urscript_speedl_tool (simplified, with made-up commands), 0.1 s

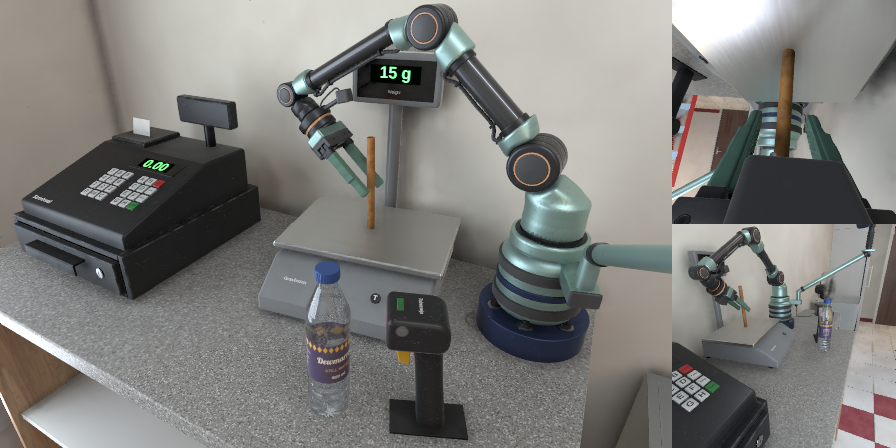R 63 335 810, 63 65 -41, 55 0 84, 45. Camera 530, 0 46 89, 100 0 0

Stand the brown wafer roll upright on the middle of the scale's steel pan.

speedl(in_tool([-0.005, -0.001, -0.024, 0.01, 0.03, 0.00]), a=5)
rq_move(111)
